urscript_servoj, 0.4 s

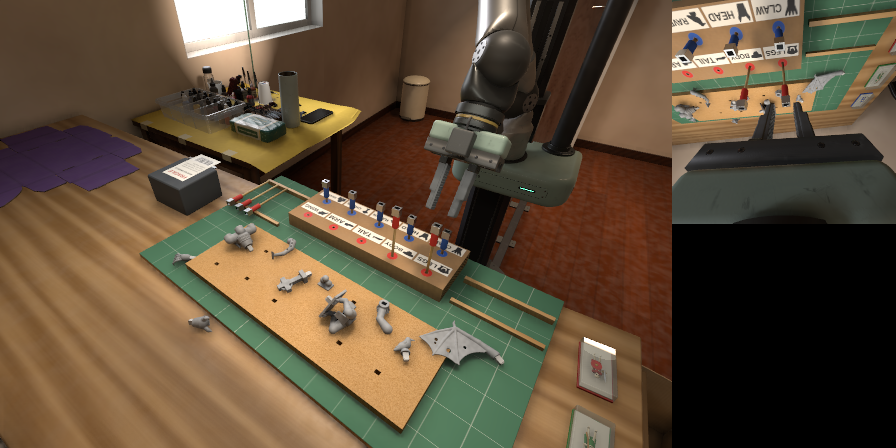R joints 31 27 46 100 -42 36 41, 648 24 175, 50 -3 -86, 9 100 2, 26. Torso joints 448. Base. Camera 1122 138 491, -66 -44 -61, -56 83 0
servoj([0.5494, 0.4656, 0.7976, 1.7536, -0.7408, 0.6275, 0.7141])
rq_move(194)
set_torso([0.448])
set_base([0.000, 0.000, 0.0000])

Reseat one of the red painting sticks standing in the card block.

servoj([0.5334, 0.4868, 0.7862, 1.7476, -0.7595, 0.6236, 0.7054])
set_base([0.000, 0.000, -0.0003])
